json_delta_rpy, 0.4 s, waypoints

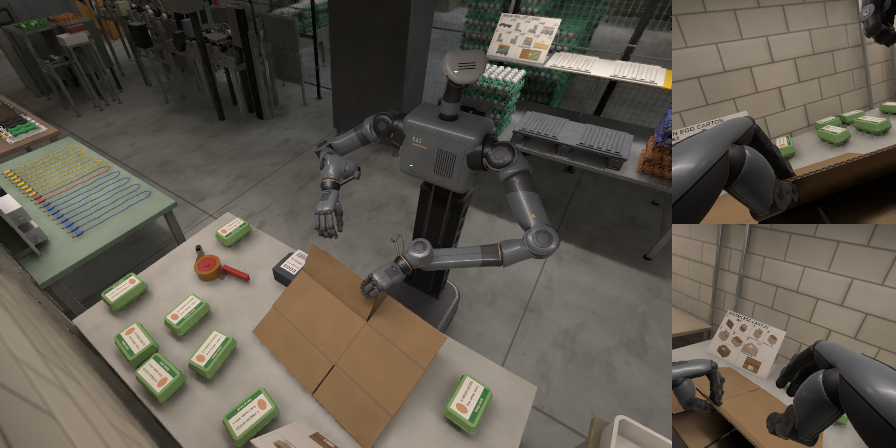R 546 -124 361, 20 43 -88, 95 14 28, 31, tips 17 23 123, 26 71 124, 6 70 124, -15 71 121. L 597 20 221, 34 -48 -81, -91 4 -41, 0, tips 18 -28 123, 23 -41 121, 6 -44 123, -13 -47 121. Base. Camera 1180 389 1154, -57 -46 -68, -60 80 -4

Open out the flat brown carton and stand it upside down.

{"right": {"position": {"x": -2.5, "y": 37.2, "z": 82.4}, "rotation": {"roll": 7.9, "pitch": -0.4, "yaw": -9.3}, "thumb": {"thumb_x": 0.1, "thumb_y": 0.4, "thumb_z": 0.2}, "index": {"index_x": 0.5, "index_y": 0.1, "index_z": 0.2}, "middle": {"middle_x": 0.0, "middle_y": 0.2, "middle_z": 0.1}, "ring": {"ring_x": -0.4, "ring_y": 0.2, "ring_z": 0.1}}, "left": {"position": {"x": 45.8, "y": -2.8, "z": 77.1}, "rotation": {"roll": 0.4, "pitch": 8.0, "yaw": 0.4}, "thumb": {"thumb_x": 3.0, "thumb_y": -26.2, "thumb_z": -9.3}, "index": {"index_x": -1.0, "index_y": 11.0, "index_z": -6.0}, "middle": {"middle_x": 0.0, "middle_y": 6.0, "middle_z": -4.0}, "ring": {"ring_x": 0.0, "ring_y": 1.7, "ring_z": -0.8}}, "base": {"forward": -0.1, "left": 0.0, "turn_left": 0.0}}
